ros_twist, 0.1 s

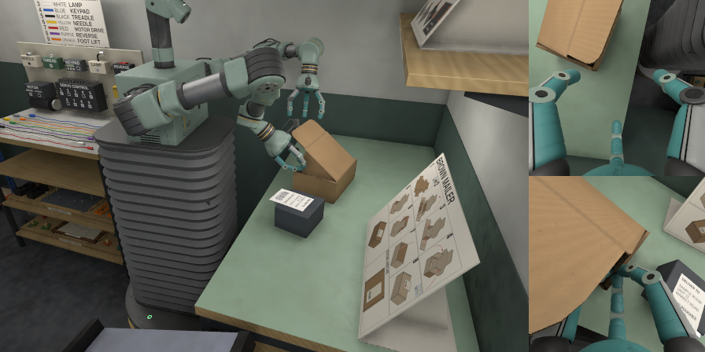R 472 21 110, 72 7 -69, -5 -99 -15, 2, tips 0 -12 147, 6 5 146, -6 4 146. L 449 257 208, 0 -34 -94, -82 -54 20, 113, tips 0 64 147, 56 -32 147, -56 -33 146. Base. Camera 571 -1003 645, -19 85 -49, 98 22 1

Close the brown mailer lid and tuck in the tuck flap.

right_twist: {linear: {x: 0.000, y: 0.000, z: 0.000}, angular: {x: 0.00, y: 0.00, z: 0.00}}
right_gripper: {position: 0.000}
right_thumb: {thumb_x: 0.000, thumb_y: 0.000, thumb_z: 0.000}
right_index: {index_x: 0.000, index_y: 0.000, index_z: 0.000}
right_middle: {middle_x: 0.000, middle_y: 0.000, middle_z: 0.000}
left_twist: {linear: {x: -0.030, y: -0.100, z: 0.014}, angular: {x: 0.11, y: -0.02, z: -0.12}}
left_gripper: {position: 0.114}
left_thumb: {thumb_x: 0.000, thumb_y: 0.000, thumb_z: 0.000}
left_index: {index_x: 0.000, index_y: 0.000, index_z: 0.000}
left_middle: {middle_x: 0.000, middle_y: 0.000, middle_z: 0.000}
cmd_vel: {linear: {x: 0.000, y: 0.000}, angular: {z: 0.00}}
